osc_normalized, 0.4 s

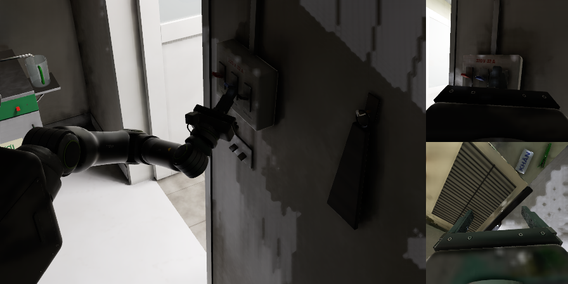R 641 -234 1099, 0 0 -100, 0 -100 0, 110. L 408 560 1422, 26 87 42, 96 -29 0, 0. Camera 652 -475 2083, -22 76 -61, 96 27 0

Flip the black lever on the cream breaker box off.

[0.000, 0.002, 0.000, 0.000, 0.000, 0.000, -1.00, 0.104, 0.110, -0.098, 0.000, 0.000, 0.000, 1.00]
